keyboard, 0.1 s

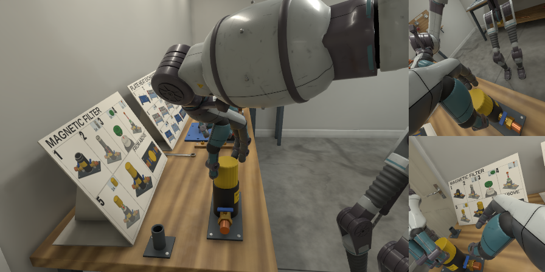R 28 282 699, -8 57 -82, -100 0 10, 24, tips 21 27 153, 22 89 155, 9 54 92. L 46 300 549, 0 100 0, -67 0 -74, 80, tips 21 -7 153, 29 -108 155, 6 -109 155. Base. Camera 457, -1 39 92, 100 3 0

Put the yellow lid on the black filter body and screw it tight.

L> r15
